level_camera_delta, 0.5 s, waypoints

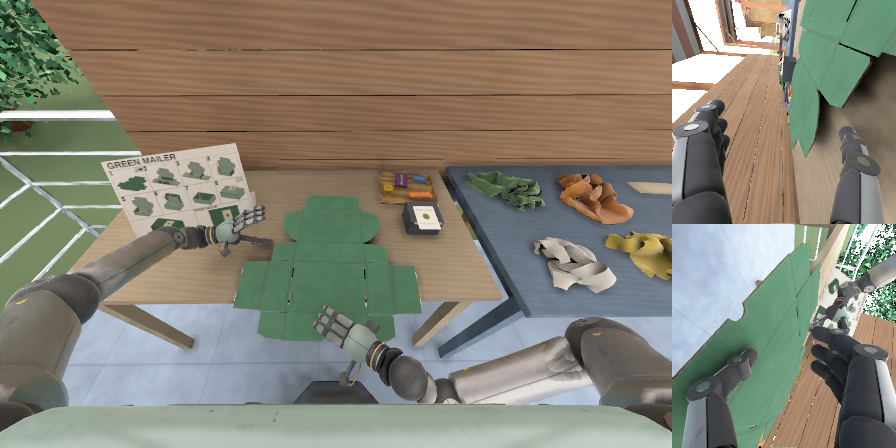R -16 643 204, -70 39 59, -48 -87 -1, 62, tips 0 -40 145, 23 40 146, 0 40 146, -23 40 146. L -244 585 491, 97 6 22, -6 100 -1, 126, tips 0 75 145, 23 -74 147, 0 -74 147, -23 -74 147. Base. Head 0 49. Camera 1462, 0 75 66, 100 0 0

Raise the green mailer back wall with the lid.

R500502501500500500503t500497500i500500500m500500500r500500500 L591501504500517495500t500500500i500500500m500500500 B500500500 E500500
